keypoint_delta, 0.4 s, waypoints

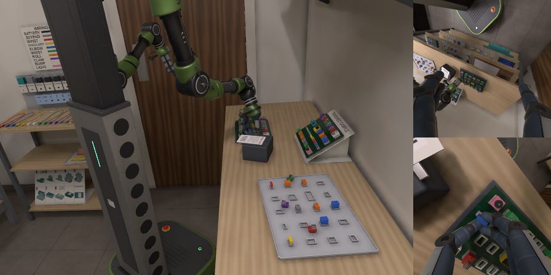R 149 636 1306, -14 99 6, -69 -14 71, 0, tips 0 -7 145, 12 6 146, -12 2 144. L -220 361 1570, 36 88 -31, -6 36 93, 126, tips 0 75 145, 12 -74 147, -12 -74 147. Base. Camera 679, -4 44 90, 99 10 0

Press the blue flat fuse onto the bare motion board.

R498506499503500501503500501t500507497i500487494m500497499 L501500500499500500499500500 B499500500
